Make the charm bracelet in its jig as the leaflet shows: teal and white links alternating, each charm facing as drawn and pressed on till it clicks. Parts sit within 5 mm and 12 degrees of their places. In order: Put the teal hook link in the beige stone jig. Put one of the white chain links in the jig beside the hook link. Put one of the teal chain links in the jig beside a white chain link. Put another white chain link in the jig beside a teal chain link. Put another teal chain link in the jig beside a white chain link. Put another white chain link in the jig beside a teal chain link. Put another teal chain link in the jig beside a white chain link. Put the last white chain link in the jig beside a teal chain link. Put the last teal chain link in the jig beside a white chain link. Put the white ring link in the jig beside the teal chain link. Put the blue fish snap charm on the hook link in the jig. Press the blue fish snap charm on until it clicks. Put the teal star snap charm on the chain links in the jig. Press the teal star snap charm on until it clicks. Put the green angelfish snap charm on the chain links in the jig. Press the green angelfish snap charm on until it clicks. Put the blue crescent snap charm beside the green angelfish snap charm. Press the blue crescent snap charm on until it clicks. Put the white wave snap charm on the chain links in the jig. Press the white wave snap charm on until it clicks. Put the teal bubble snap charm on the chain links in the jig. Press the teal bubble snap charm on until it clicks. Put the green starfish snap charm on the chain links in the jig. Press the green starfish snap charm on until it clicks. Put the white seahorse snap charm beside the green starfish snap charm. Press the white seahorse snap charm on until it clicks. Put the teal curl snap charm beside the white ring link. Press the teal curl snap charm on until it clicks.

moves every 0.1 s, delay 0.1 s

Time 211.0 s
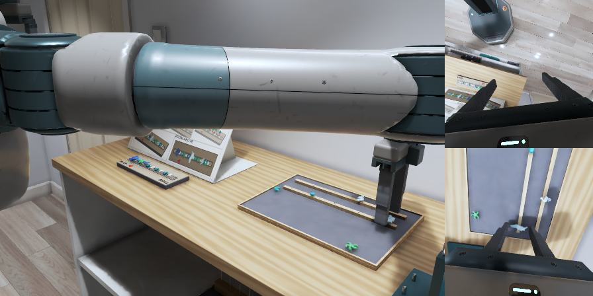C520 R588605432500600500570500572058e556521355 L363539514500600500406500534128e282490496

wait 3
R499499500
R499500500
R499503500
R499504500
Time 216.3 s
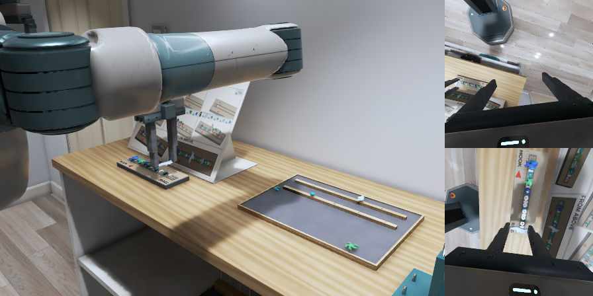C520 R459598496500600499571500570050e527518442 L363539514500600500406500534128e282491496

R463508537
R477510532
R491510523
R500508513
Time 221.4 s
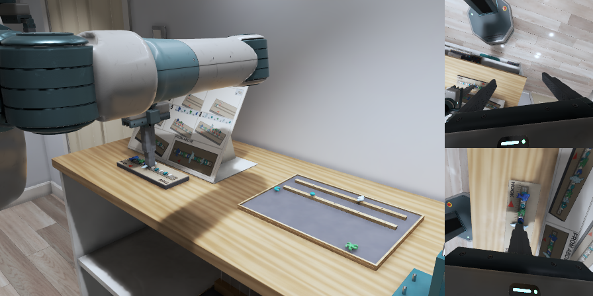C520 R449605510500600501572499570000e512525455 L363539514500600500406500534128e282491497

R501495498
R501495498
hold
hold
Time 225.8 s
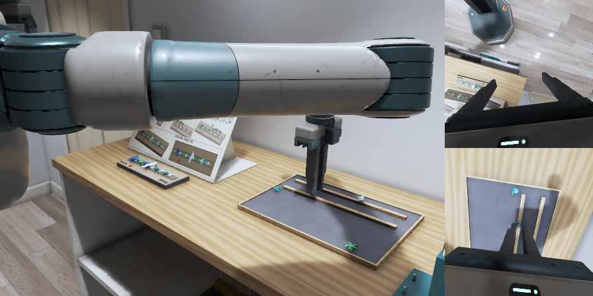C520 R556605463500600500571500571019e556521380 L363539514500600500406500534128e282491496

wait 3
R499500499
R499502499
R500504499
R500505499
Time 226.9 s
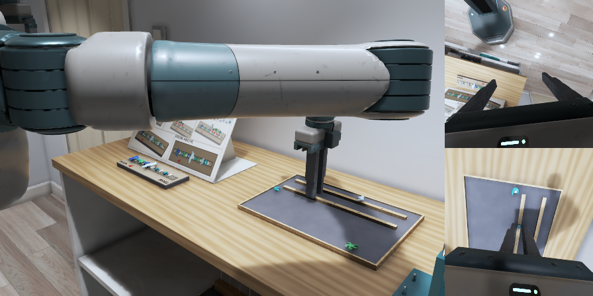C520 R556607463500600500571500571019e556522380 L363539514500600500406500534128e282491496

hold
R499499499500500500481
hold
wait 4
R499491500
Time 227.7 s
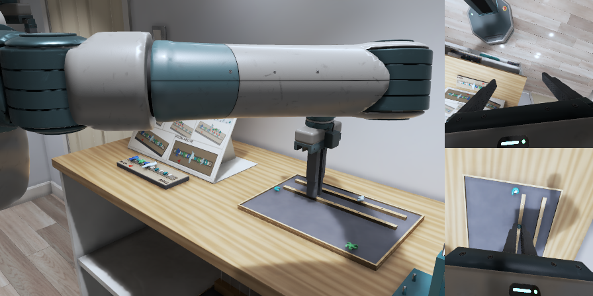C520 R556607463500600500571500571011e556522380 L363539514500600500406500534128e282491496

R497483499
R486476495
R472476491
R456480495
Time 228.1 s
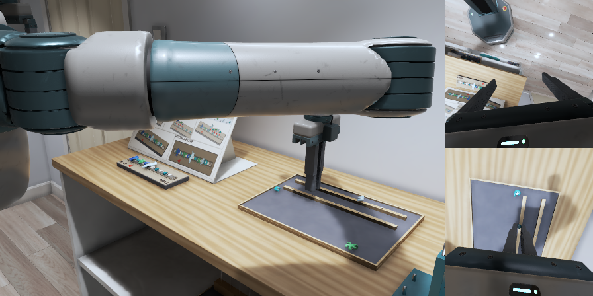C520 R554602463500600500571500571011e556521379 L363539514500600500406500534128e282491496

R444486501e499494512
R436491509e497495524
R434494514e495496533 Le501499500
R434497517e493499540
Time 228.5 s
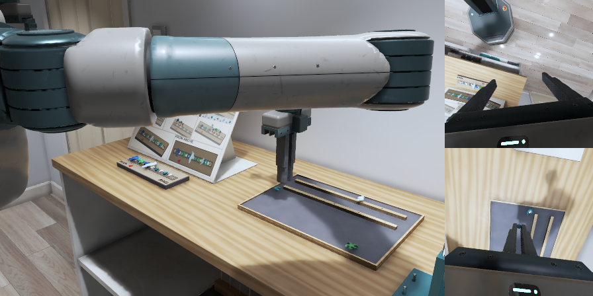C520 R535597464501600500571499571011e556519381 L363539514500600500406500534128e282490496

R435498518e491498543
R435498519
R436498521
R436498522
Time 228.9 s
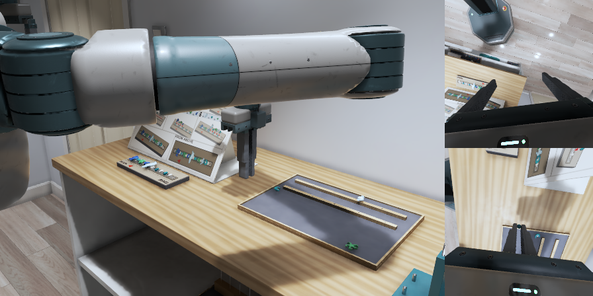C520 R513597471501600500571500571011e553518395 L363540514500600500406500534128e282490496

R436499523
R437500524e476501555
R438501525e472500556
R438501526e468499556
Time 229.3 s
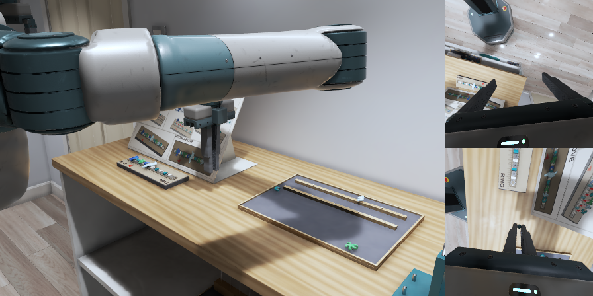C520 R491597479501600499571500571011e547518413 L363539514500600500406500534128e282490496

R439501527
R439501529
R441502530
R443503532
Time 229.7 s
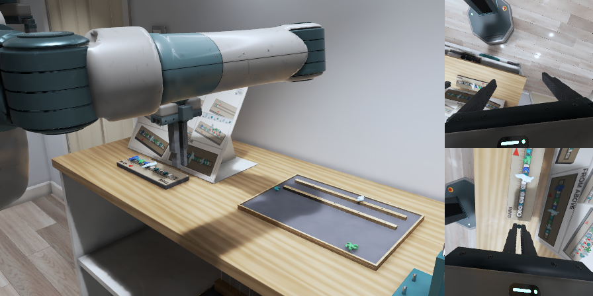C520 R470598490501600499571500571011e535518433 L363540514500600500406500534128e282490496

R448505534
R461509533
R477512530
R492511521
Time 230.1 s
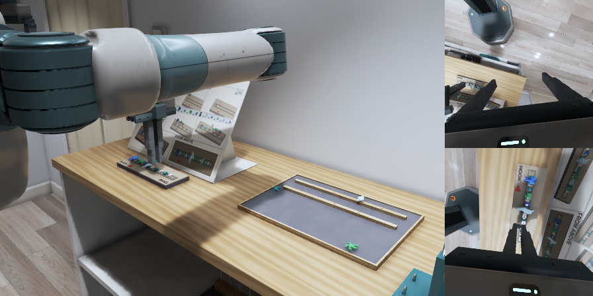C520 R453600501501600499571500571011e520520449 L363540514500600500406500534128e282490496

R501508512
R503505505
R502502501
hold
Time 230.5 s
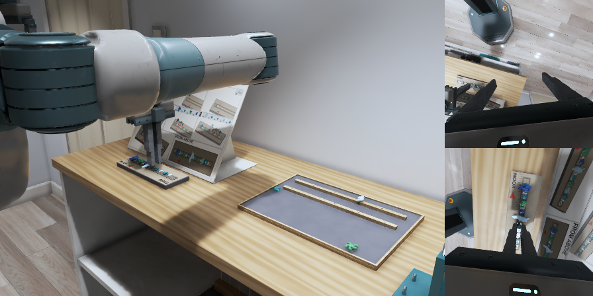C520 R453603506500600500571500571011e517523452 L363540514500600500406500534128e282490496

hold
hold
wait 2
R502499498
hold
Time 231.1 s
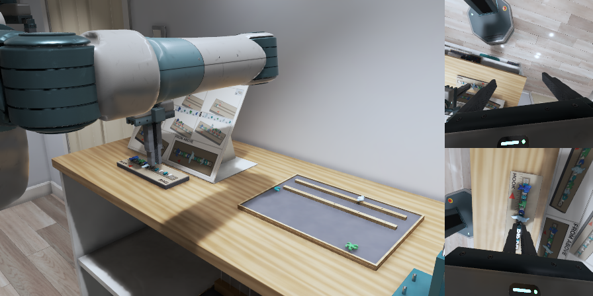C520 R453603506500600500571500571011e517523452 L363540514500600500406500534128e282490496

hold
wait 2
R501501499
R501502499
R501504499
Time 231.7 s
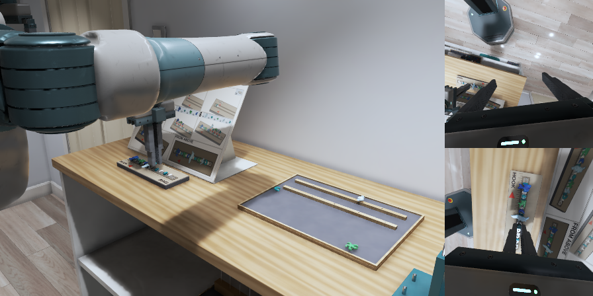C520 R453603506500600500571500571011e517523451 L363540514500600500406500534128e282490496

R500505499
R500505499
R500504499
hold
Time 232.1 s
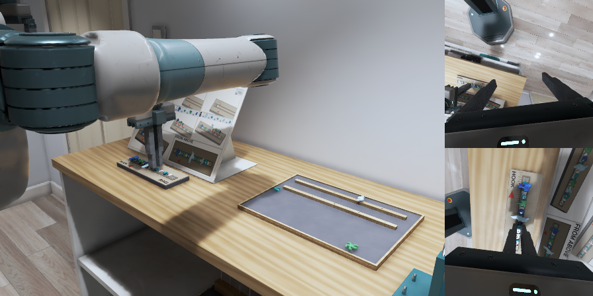C520 R453605506500600500571500571011e517524452 L363540514500600500406500534128e282490496

hold
hold
R500501498500500500510
R500500498500500500508
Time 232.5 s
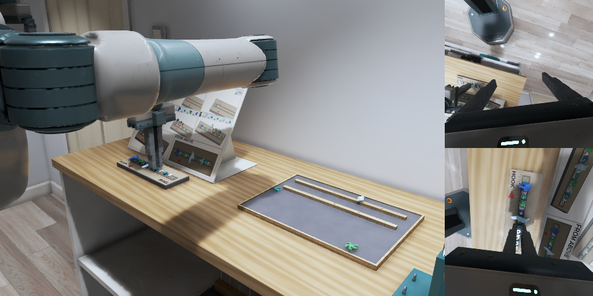C520 R453606506500600500571500571013e517524452 L363540514500600500406500534128e282490496

hold
hold
R501496499
R501493499
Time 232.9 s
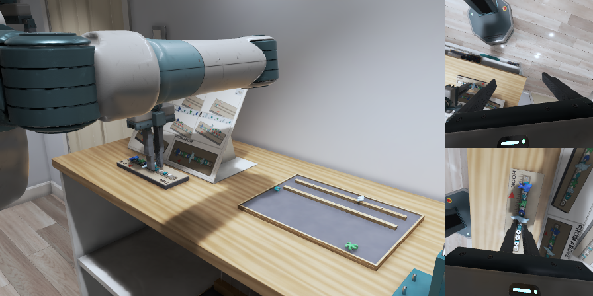C520 R453606506500600500570500571019e517525452 L363540514500600500406500534128e282490496

R501492499
hold
hold
hold
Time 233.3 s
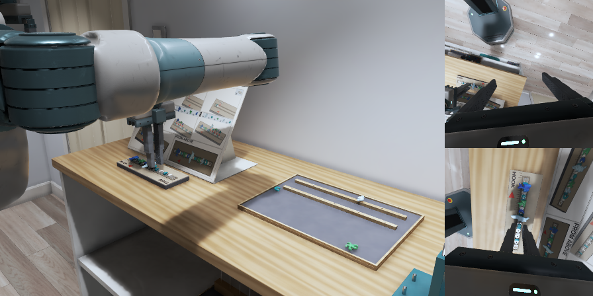C520 R453604506500600500571500571019e517523451 L363540514500600500406500534128e282490496

R500499499500500500481
R500500499
hold
hold
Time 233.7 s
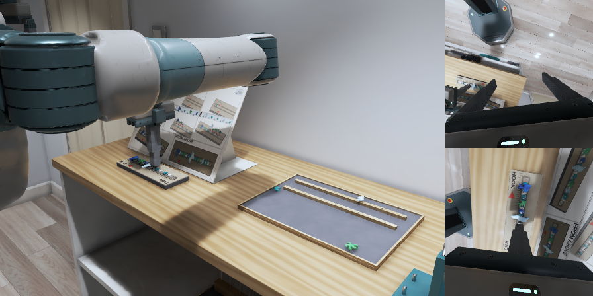C520 R453604506500600500571500571000e517523451 L363540514500600500406500534128e282490496

R501500499
R501504499
R501508499
R500512498
R500516498e498508501
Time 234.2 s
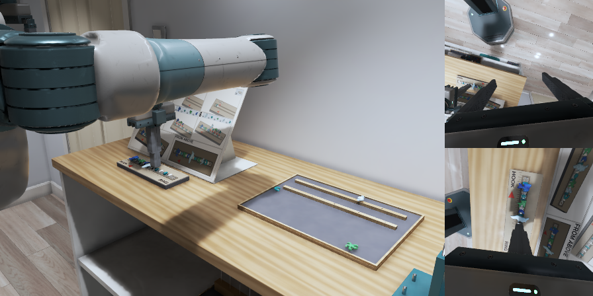C520 R453605506500600500570500571000e517524452 L363539514500600500406500534128e282490496

R500517498e498508501
R500514498e497506502
R500505498
R500497498
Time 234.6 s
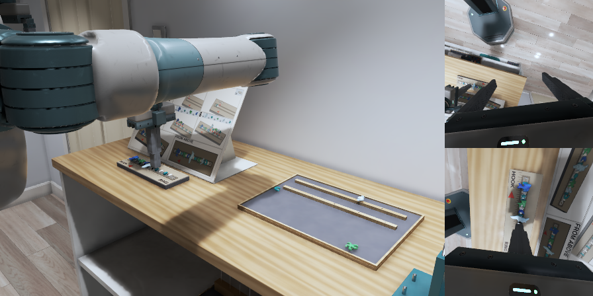C520 R453605506500600501571499571000e517524452 L363539514500600500406500534128e282490496

R500495498
R500495498
hold
hold
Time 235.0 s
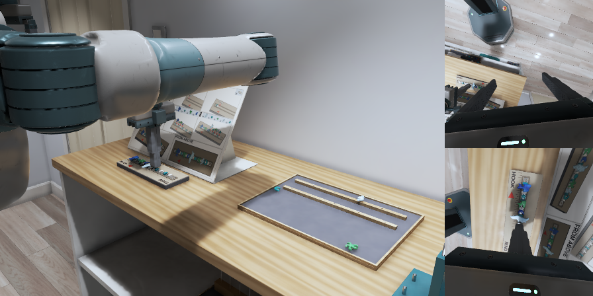C520 R453605506500600499570500571000e517523452 L363540515500600500406500534128e282490496

hold
hold
R504493496500496500529
R510486491500492500500
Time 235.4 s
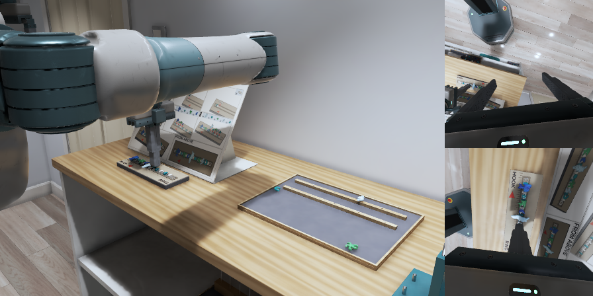C520 R453604506500600500571500571000e517523452 L363539514500600500406500534128e282490496

R521484482501487500500
R532487472500483500500
R542491464500481500500
R548494459500480500500
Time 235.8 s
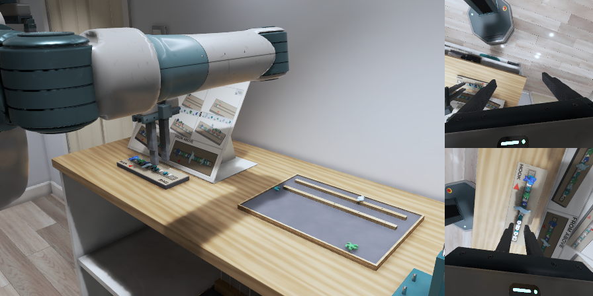C520 R459600501501600500560499580029e523520446 L362540514500600500406500534128e282490496

R550496456500480500500
R551498456499480500500e540497448
R551498456499480500500e536496446 Le502503502
R551499456499480500500e534498444
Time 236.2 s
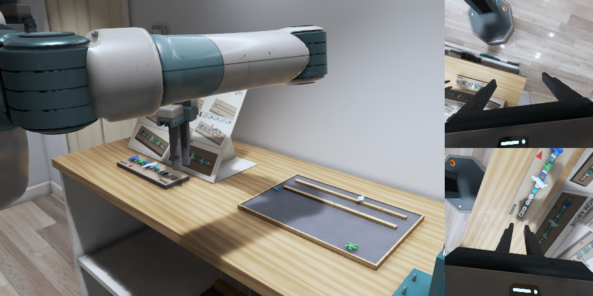C520 R476598487500600501539499592029e538519429 L363539514500600500406500534128e282490496

R550499456499480500500e530498442
R551499456499480500500
R551500455499481500500
R550500456500481500500
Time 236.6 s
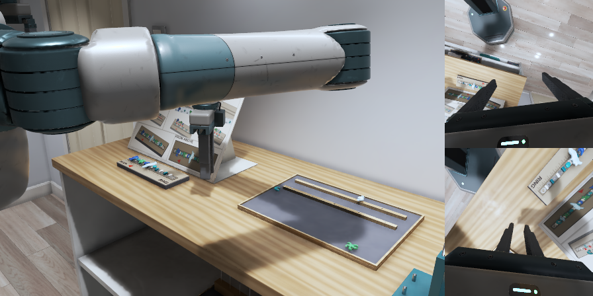C520 R493598472500600500516500599029e549518408 L363540514500600500406500534128e282490496

R550500456500480499500
R550500456500480499500
R550500456499480499500
R551500456499480500500e507500438
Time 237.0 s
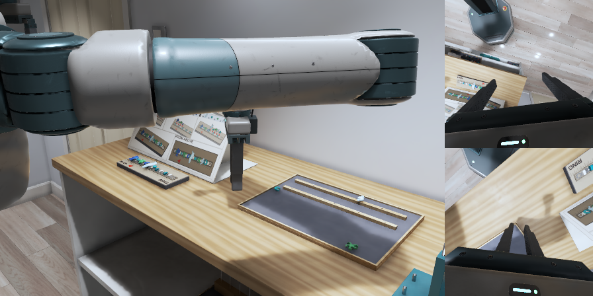C520 R511598457500600501492499600029e556519385 L363539514500600500406500534128e282491496

R551501456499480500500e503500439
R551501456500480499500e500501440
R550502456500480499500e496503442
R550501456500480499500
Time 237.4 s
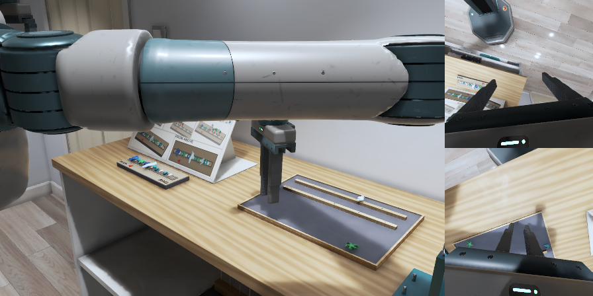C520 R529599442499600500469500595029e557519362 L363539514500600500406500534128e282490496

R550501457500480499500
R550502457500480499500
R549503457499480499500
R547505458499480499500
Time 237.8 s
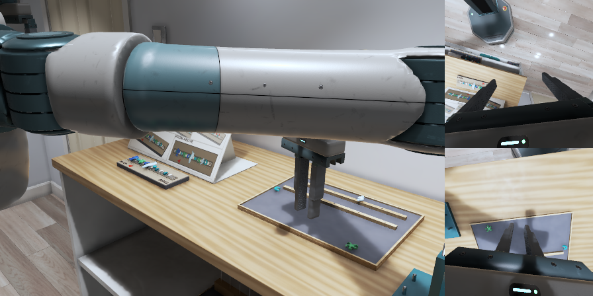C520 R546600427500600501447499585029e554520342 L363539514500600500406500534128e282490496

R541507464499480499500
R532509472500480499500
R520510482500484499500
R509510490500488500500
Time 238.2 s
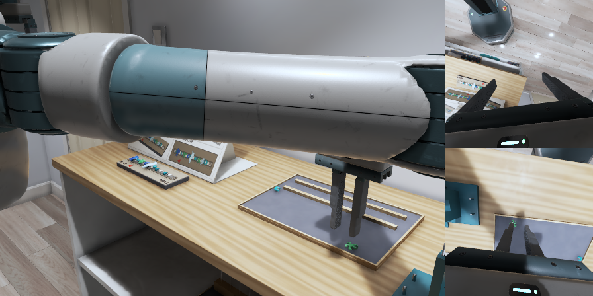C520 R561602414500600500428500570029e550521330 L363539514500600500406500534128e282490496

hold
R500502499
R499499500500499499500
R499499499
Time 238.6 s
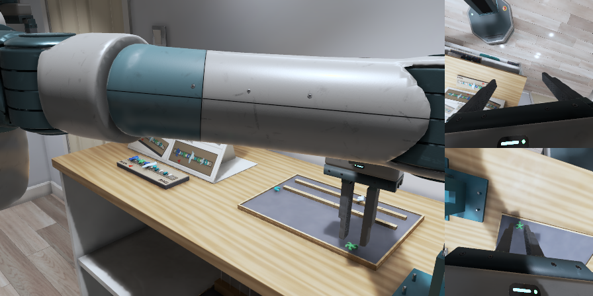C520 R564605411499600500421499562029e549521329 L363539514500600500406500534128e282490496

hold
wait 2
R499499500
R498498501
hold
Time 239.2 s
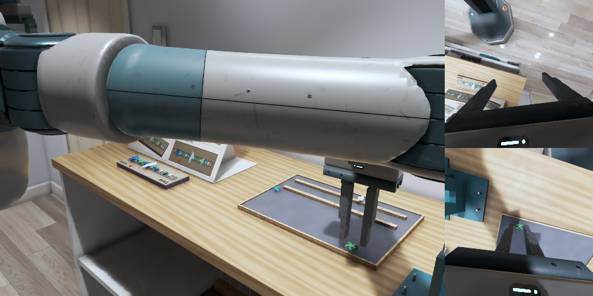C520 R564605411500600500421500562029e549521329 L363539514500600500406500534128e282490496

hold
R498499500
hold
hold
hold
